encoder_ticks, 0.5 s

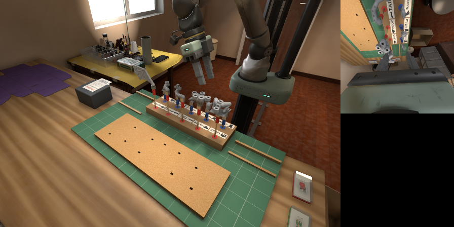R joints 34 34 30 73 9 78 -97, 616 -60 228, 4 43 -90, -100 7 -1, 48. Torso joints 449. Base. Camera 1122 138 491, -66 -44 -61, -56 83 0
2433,2436,2390,2882,2156,2933,949,48,449,0,0,2048

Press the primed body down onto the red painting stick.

2547,2235,2417,3128,2247,2903,871,110,449,0,0,2048
